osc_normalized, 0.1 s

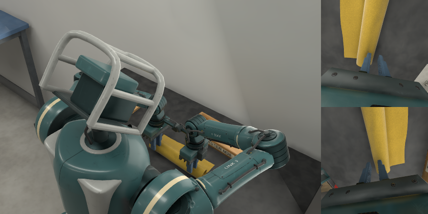R 384 -21 48, -1 1 -100, 100 7 -1, 20. L 371 156 45, 0 1 -100, -100 -7 0, 20. Base. Camera -311 -545 1050, 55 54 -64, 71 -71 1

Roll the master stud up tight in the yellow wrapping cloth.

[0.047, 0.001, -0.004, 0.000, 0.000, 0.000, 0.64, 0.049, 0.007, -0.004, 0.000, 0.000, 0.000, 0.63, 0.000, 0.000, 0.000]
